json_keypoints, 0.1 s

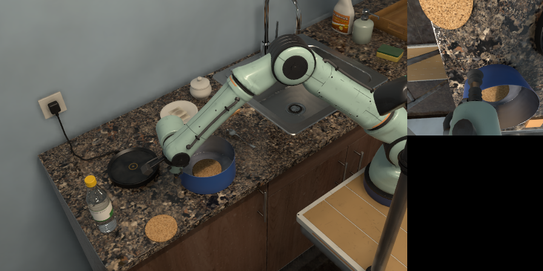R 653 451 106, 3 4 -100, 98 18 4, 40. Camera -184 829 1108, 64 -37 -67, -57 -82 -9
{"arm": {"points": [649.4, 445.9, 226.1, 624.0, 445.6, 105.0, 682.9, 456.5, 107.5]}}

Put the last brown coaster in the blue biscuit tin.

{"arm": {"points": [632.1, 489.0, 211.4, 607.4, 489.2, 90.2, 666.2, 500.8, 93.1]}}
